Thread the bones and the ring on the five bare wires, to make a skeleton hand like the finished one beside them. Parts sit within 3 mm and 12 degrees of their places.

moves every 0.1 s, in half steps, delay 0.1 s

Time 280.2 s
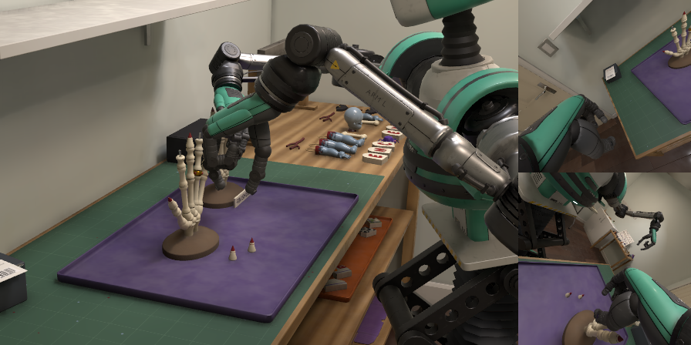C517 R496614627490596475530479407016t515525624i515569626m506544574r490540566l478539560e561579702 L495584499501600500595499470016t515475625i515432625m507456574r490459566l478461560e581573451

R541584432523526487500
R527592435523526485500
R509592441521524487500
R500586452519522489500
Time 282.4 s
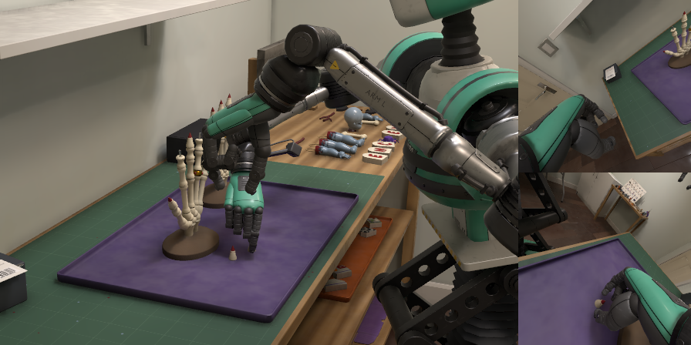C517 R502652611500600500504500400013t515527625i515566626m506543574r490540566l478539560e552588696 L495584499501600500595499470016t515475625i515432625m507456574r490459566l478461560e580574451

Rt500505500i501494500
Rt500504500i501494500
Rt500505500i501494500
Rt500505500i501494500
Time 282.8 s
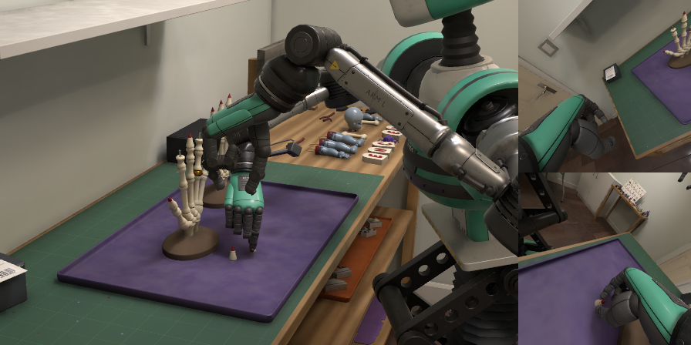C517 R502652611500600500504500400003t515533625i516559626m506543574r490540566l478539560e552588696 L495584499501600500595499470016t515475625i515432625m507456574r490459566l478461560e580574451

Rt500505500i501494500
Rt500504499i500495498
Rt501508497i501491496m500500497r500500498l501500497
Rt501509497i501491496r500500497
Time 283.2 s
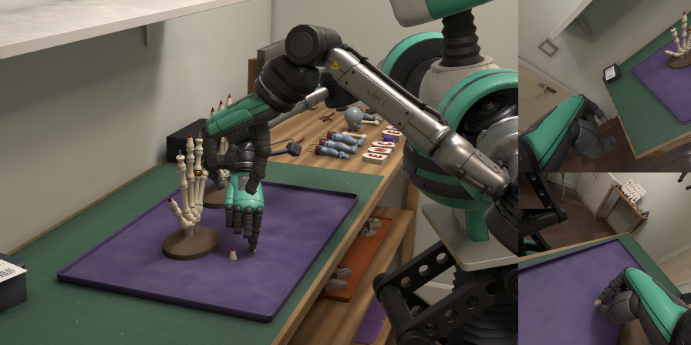C517 R502651611500600500504500400001t515534625i516556626m506543574r490540566l478539560e552588696 L495584499501600500595499470016t515475625i515432625m507456574r490459566l478461560e580574451

Rt502512497i502490497m500500497
Rt501511497m500500497r500500497l501500497
Rm500500497r500500497
hold
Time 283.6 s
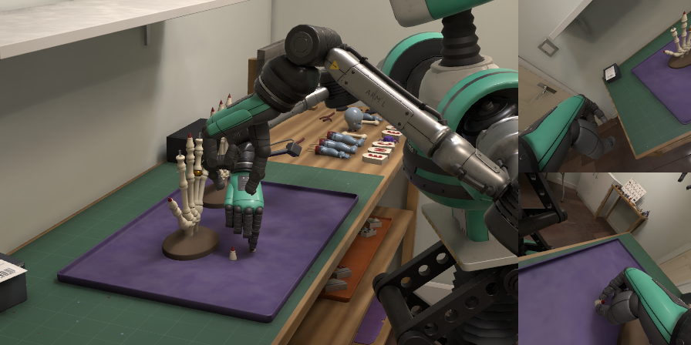C517 R502652611500600500504500400000t515535625i516556626m506543571r490540562l479539556e552588696 L495584499501600500595499470016t515475625i515432625m507456574r490459566l478461560e580574451

R500494500t502510497i501489496m500500497r500500497l500500498
R500482500
R500458502498502500500m500500497r499501497l500500498
R498432506498506500500
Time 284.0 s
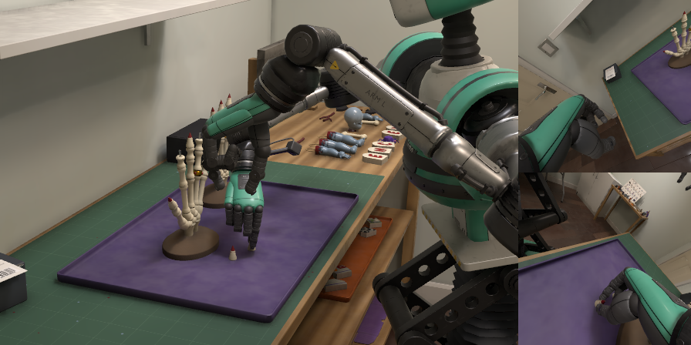C517 R502649611500600500504500400000t514535625i516556626m506544567r491540559l479539553e553587697 L495584499501600500595499470016t515475625i515432625m507456574r490459566l478461560e580574451

R495408514494516500500t502509497i501491497m500500497l500501499
R491394522488526501500t502506498i501494498m500501498r500502500
R484390531486532503500m500501501r500502501l500501501
R474392535486532503500t502508498m500500502r500501502
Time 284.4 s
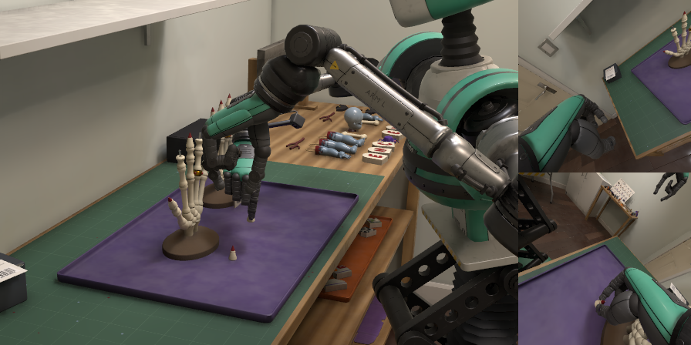C517 R500630614499600494490494401001t515534625i516556626m506544564r490541557l479540552e560580701 L495584499501600500595499470016t515475625i515432625m507456574r490459566l478461560e580574451

R464394534488530503500i501493498
R455396528490528503500t501510497i501492497
R445402525492522502500i502491497m500500499r500500499l500500499
R433410529494514500500e469486490
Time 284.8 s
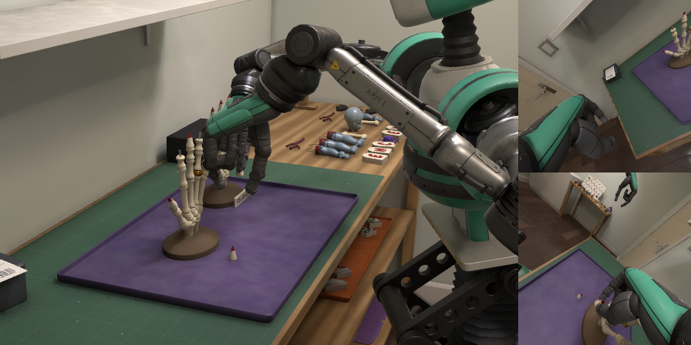C517 R493608620495599487470486406000t515535624i516556626m506544566r490542559l478541553e562576703 L495584499501600500595499470016t515475625i515432625m507456574r490459566l478461560e580574451

R430420534496506498500r500501498
R432430534t502509498
R445452525498500500500
R465478514t502508498i500492497m500501499
